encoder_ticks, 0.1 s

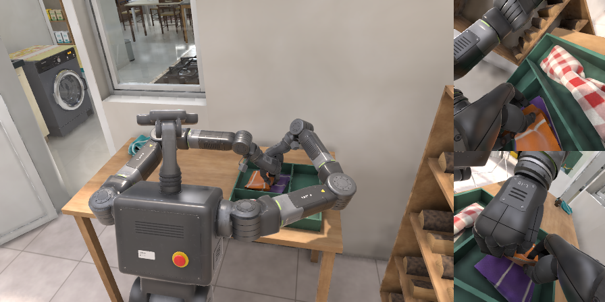R joints 102 59 -68 89 120 -90 -53, 522 -272 818, -11 0 -99, 3 100 -1, 0, tips 15 40 123, 16 55 124, 6 45 63, -10 43 56, -22 42 51. L joints 121 -11 -90 81 90 -53 0, 448 -269 819, 21 -1 -98, 3 100 0, 0, tips 15 -41 123, 16 -56 124, 7 -45 63, -10 -43 56, -22 -42 51. Torso joints 91. Base. Camera -551 -347 1605, 82 21 -53, 20 -98 -6
3213,2720,1271,3057,3413,1023,1447,0,15,40,123,16,55,124,6,45,63,-10,43,56,-22,42,51,3426,1924,1025,2969,3074,1449,2047,0,15,-41,123,16,-56,124,7,-45,63,-10,-43,56,-22,-42,51,91,0,0,2048

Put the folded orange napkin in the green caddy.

3196,2730,1270,3057,3407,1032,1429,0,17,55,117,19,39,117,6,45,63,-10,42,56,-21,42,51,3413,1913,1014,2960,3059,1461,2051,0,17,-56,117,19,-41,118,7,-45,63,-11,-44,55,-22,-42,51,91,0,0,2048
